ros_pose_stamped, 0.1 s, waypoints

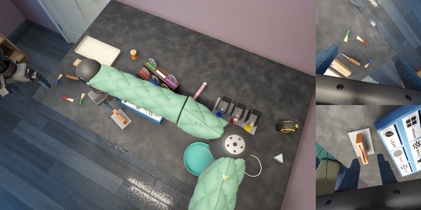R 796 -116 121, -20 -16 -97, 63 -78 0, 34. L 843 165 247, 0 0 -100, 0 100 0, 110. Camera 479 -300 885, 36 0 -93, -9 -100 -3
right_pose: {position: {x: 0.7963, y: -0.1162, z: 0.1215}, orientation: {x: 0.935, y: 0.329, z: -0.123, w: 0.045}}
right_gripper: {position: 0.0340}
left_pose: {position: {x: 0.8434, y: 0.1647, z: 0.2467}, orientation: {x: 0.000, y: -1.000, z: 0.001, w: 0.001}}
left_gripper: {position: 0.1100}

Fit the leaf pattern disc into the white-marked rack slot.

right_pose: {position: {x: 0.7700, y: -0.1190, z: 0.1021}, orientation: {x: 0.933, y: 0.337, z: -0.120, w: 0.045}}
left_pose: {position: {x: 0.8435, y: 0.1644, z: 0.2465}, orientation: {x: 0.000, y: -1.000, z: 0.000, w: 0.000}}
